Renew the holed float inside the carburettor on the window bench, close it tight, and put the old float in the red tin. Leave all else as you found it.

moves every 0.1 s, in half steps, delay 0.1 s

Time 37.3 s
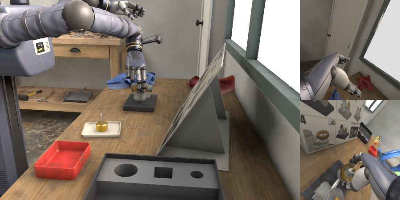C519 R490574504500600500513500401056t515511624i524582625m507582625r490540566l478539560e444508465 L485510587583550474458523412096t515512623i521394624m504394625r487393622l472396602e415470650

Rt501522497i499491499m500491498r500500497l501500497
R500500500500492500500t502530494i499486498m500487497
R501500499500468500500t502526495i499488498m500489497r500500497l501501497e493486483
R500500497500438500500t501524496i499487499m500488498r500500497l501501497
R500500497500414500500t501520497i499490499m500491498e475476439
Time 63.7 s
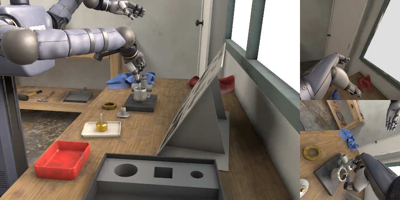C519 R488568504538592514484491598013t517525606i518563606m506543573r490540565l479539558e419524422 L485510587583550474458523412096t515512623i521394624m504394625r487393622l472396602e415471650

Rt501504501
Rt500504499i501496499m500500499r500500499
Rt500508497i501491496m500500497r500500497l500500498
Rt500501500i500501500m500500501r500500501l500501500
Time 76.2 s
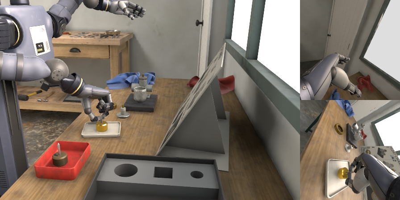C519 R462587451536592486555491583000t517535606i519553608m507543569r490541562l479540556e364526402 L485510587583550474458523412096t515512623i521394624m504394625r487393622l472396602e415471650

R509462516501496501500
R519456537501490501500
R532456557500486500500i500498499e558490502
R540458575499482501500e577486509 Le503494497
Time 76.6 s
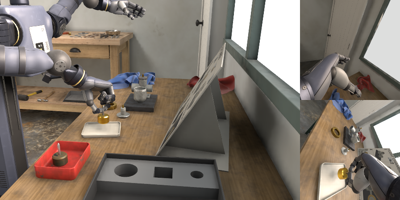C519 R464580455536592488552491585000t517535606i519552608m507543569r490541561l479540555e367525403 L485510587583550474458523412096t515512623i521394624m504394625r487393622l472396602e415471650

R543460582500480500500e590488511
R545466583500480500500e588490521
R543468585500480500500e589484525
R545470586500478500500
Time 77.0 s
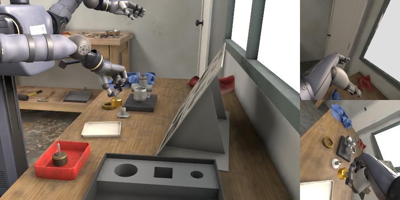C519 R475571474537593493538491592000t517535606i519552608m507543569r490541561l479540555e391521406 L485510587583550474458523412096t515512623i521394624m504394625r487393622l472396602e415470650

R546472588501478499500
R546476588501480499500
R543480582500480500500
R540484575500482500500
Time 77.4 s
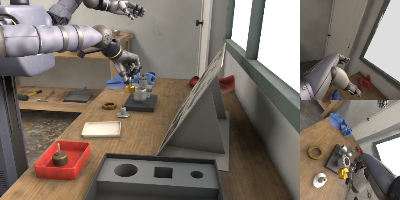C519 R484566491538593499525491596000t517535606i519552608m507543569r490541561l479540555e406520413 L485510587583550474458523412096t515512623i521394624m504394625r487393622l472396602e415470650

R531490558501486499500
R519498537501492499500
R508504517e513494512
R502504506499498499500
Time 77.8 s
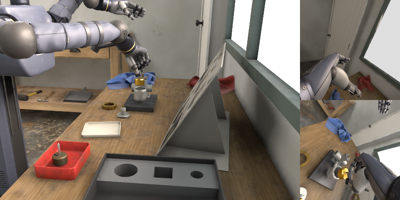C519 R491564504538593503514491599000t517535606i519552608m507543569r490541561l479540555e418520421 L485510587583550474458523412096t515512623i521394624m504394625r487393622l472396602e415470650

hold
R501500501
hold
hold
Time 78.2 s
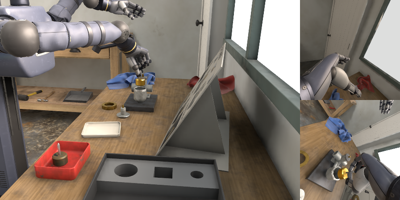C519 R492564505538592503513492599000t517535606i519552608m507543569r490541561l479540555e419519422 L485510587583550474458523412096t515512623i521394624m504394625r487393622l472396602e415471650

hold
R499512501
R497526503
R497536503
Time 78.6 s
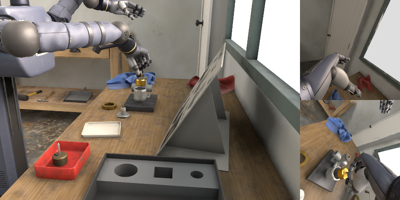C519 R492565505538592503513491599000t517535606i519552608m507543569r490541561l479540555e419520422 L485510587583550474458523412096t515512623i521394624m504394625r487393622l472396602e415471650

R498536504
R498532504
R499528501501500499500
R500524500
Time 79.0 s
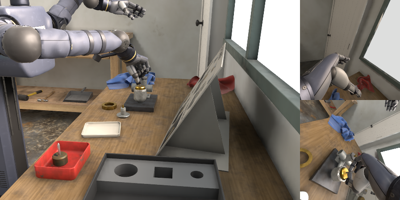C519 R492574506538592503513491599000t517535606i519552608m507543569r490541561l479540555e419524422 L485510587583550474458523412096t515512623i521394624m504394625r487393622l472396602e415471650

R499518499
R500510500
hold
hold
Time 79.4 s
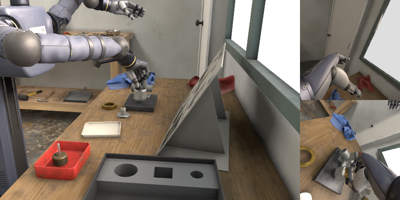C519 R492577506538592503513491599000t517535606i519552608m507543569r490541561l479540555e419525422 L485510587583550474458523412096t515512623i521394624m504394625r487393622l472396602e415471650

hold
Rt500501500i500499499
Rt500500499i500499500
Rt500498500i500502500
Rt500497501i500503500
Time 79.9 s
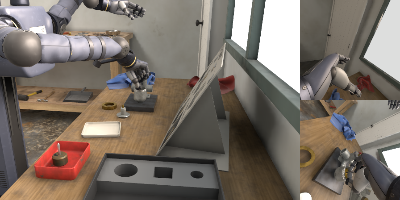C519 R492577506539592503513491599000t517535606i519552608m507543569r490541561l479540555e419525422 L485510587583550474458523412096t515512623i521394624m504394625r487393622l472396602e415471650

Rt500496500i499504500
Rt500493501i499510500m500500501r500500501l500500501
Rt500497500i499509500m500500502r500500502l500500502
Rt501500500m500499503
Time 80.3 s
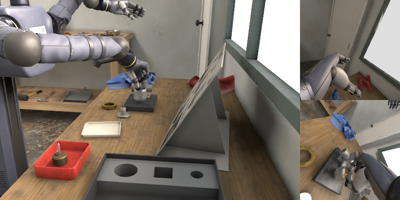C519 R492577506539592503513491599006t517530606i518558608m507543569r490541561l479540555e419525422 L485510587583550474458523412096t515512623i521394624m504394625r487393622l472396602e415471650

Rt500502500m500500504r500500502l500500502
Rt500501500r500500502
R496494498m500501502
R492480500r500500502l500499501
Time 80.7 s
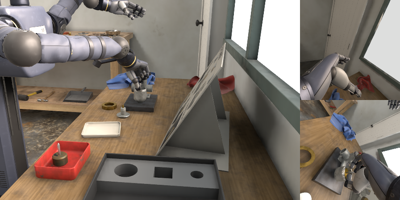C519 R492577506539592503513491599009t517530606i518564608m507543573r490541564l478540558e419525422 L485510587583550474458523412096t515512623i521394624m504394625r487393622l472396602e415471650

R487466498
R482456498e491476492
R480454499l501500501e491476492
R485464498e492480494 Le503500500
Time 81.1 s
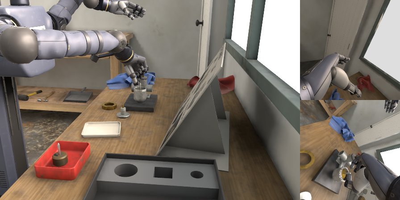C519 R489570505539592503513491599009t517530606i518564608m507544574r490541566l478539559e417522421 L485510587583550474458523412096t515512623i521394624m504394625r487393622l472396602e415470650

R490480498
hold
hold
hold
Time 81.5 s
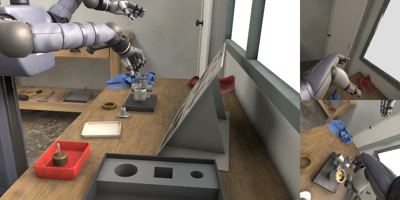C519 R487565505539592503513491599009t517530606i518564608m507544574r490541566l479539560e416519420 L485510587583550474458523412096t515512623i521394624m504394625r487393622l472396602e415471650

Rt500499501i499501502m500500501
Rt501493509i499509511m499501512
Rt501478517i500525517m498509532
Rt499467515i504534513m497536546
Rt498468507i506527505m500558537
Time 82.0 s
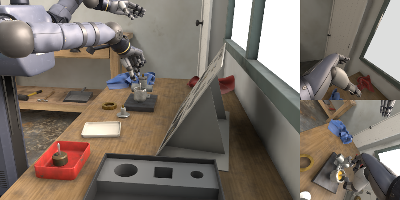C519 R487565505539592503513491599035t518515620i517583624m505547598r490541566l479539560e416519420 L485510587583550474458523412096t515512623i521394624m504394625r487393622l472396602e415470650

Rt499479500i506513500m502544517
Rt498491499i503506499m502526502
Rt499496499m501512499
Rt499499500
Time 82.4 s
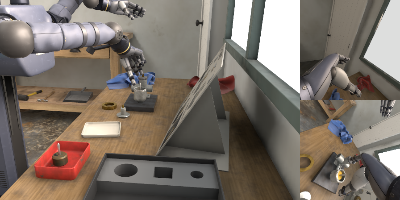C519 R487565505539592503513491599096t516488623i523604625m506601625r490541566l479539560e416519420 L485510587583550474458523412096t515512623i521394624m504394625r487393622l472396602e415470650

hold
hold
hold
R495504488500498506500t500508501i501492500m500491500
R490510474502498511500t500511501i501488500m500487500
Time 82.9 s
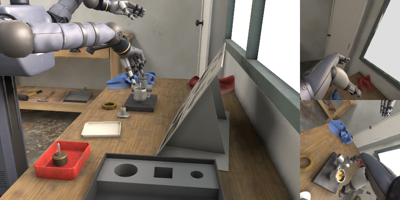C519 R487565505538592503513491599096t515488623i523604625m506606625r490541566l479539560e415520419 L485510587583550474458523412096t515512623i521394624m504394625r487393622l472396602e415470650

R485518457503498519500t500513501i500488500m500488500
R482524444501498526500t500512500i500488500m500488500
R478532436498498528500t500512500i500487500m500488500
R477536435495498531500t500512500i500488500m500488500
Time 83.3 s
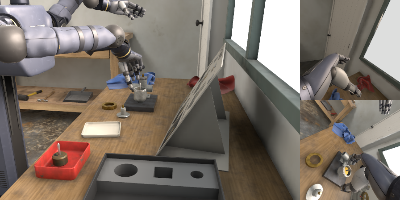C519 R482570495523597505513491599069t515505624i524587625m506589625r490541566l479539560e411523416 L485510587583550474458523412096t515512623i521394624m504394625r487393622l472396602e415470650

R476538443493498531500t500512500i500488500m500488500e492504494
R479534452491500526500t500511500i500488500m500488500e497498497
R485526468495500518500t500509500i500495500m500489500
R492520483495500510500t500508500i500495500m500495500
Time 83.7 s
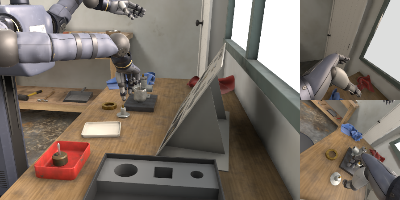C519 R477577484505600502513498599042t515517625i524573625m506575625r490541566l479539560e410524415 L485510587583550474458523412096t515512623i521394624m504394625r487393622l472396602e415471650

R497514494t500503500m500497500
R500506497499500501500i500499500m501500500
R500502500t500505499i500497499m500496499l500500499
R500500500t500502500i500499500m500499500l500499500
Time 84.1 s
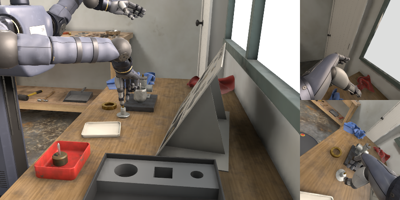C519 R476580482500600500513500599031t515523625i524569625m506569625r490541566l479539560e410525415 L485510587583550474458523412096t515512623i521394624m504394625r487393622l472396602e415471650

Rt500505499i500498500m500498500l500500499
Rt500499500i500501500m500501500l500500501
Ri500501500m500501500
hold
R500502500
R497512500
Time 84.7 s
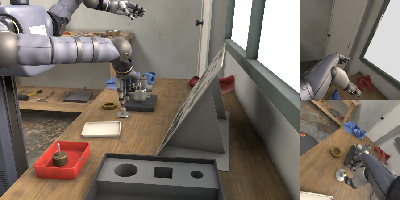C519 R476580482500600500513500599028t515526624i524568625m506568625r490541566l479539560e410525415 L485510587583550474458523412096t515512623i521394624m504394625r487393622l472396602e415471650

R496526501
R497534503
R499536501
R500530500
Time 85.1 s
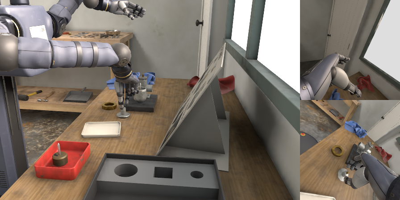C519 R475585482500600500513500599028t515526624i524568625m506568625r490541566l479539560e410527415 L485510587583550474458523412096t515512623i521394624m504394625r487393622l472396602e415471650

R500522500
R499510501
hold
R500500500
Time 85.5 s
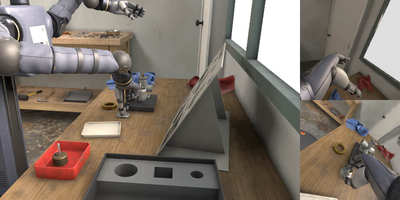C519 R475590482500600500513500599028t515526624i524568625m506569625r490541566l479539560e410529416 L485510587583550474458523412096t515512623i521394624m504394625r487393622l472396602e415471650

hold
Rt500503500i500496500m500497500
Rt500504500m500496500
Ri500495500m500496500
Rt500503500i500495500m500496500
